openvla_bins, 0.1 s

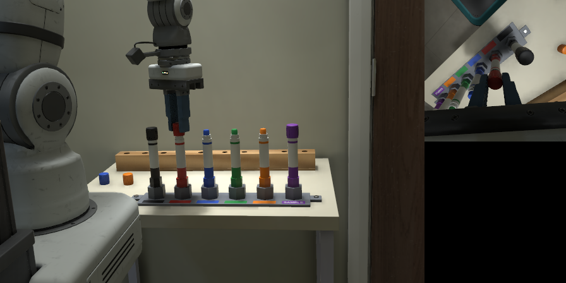R -67 -32 1028, 6 97 22, -71 -11 70, 21. Base. Camera 353, -5 -97 -23

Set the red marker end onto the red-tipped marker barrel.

128 129 128 129 140 131 36 128 128 128
